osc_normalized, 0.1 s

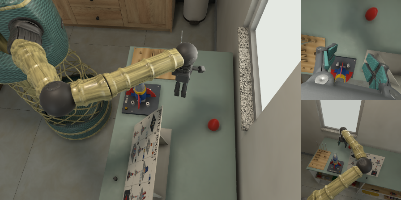R 755 -516 224, -1 0 -100, -41 -91 0, 82. Base. Camera 577 -1101 1236, 2 47 -88, 99 -16 -6

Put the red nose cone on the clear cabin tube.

[0.108, -0.084, -0.064, 0.000, 0.000, 0.000, -0.47, 0.000, 0.000, 0.000]
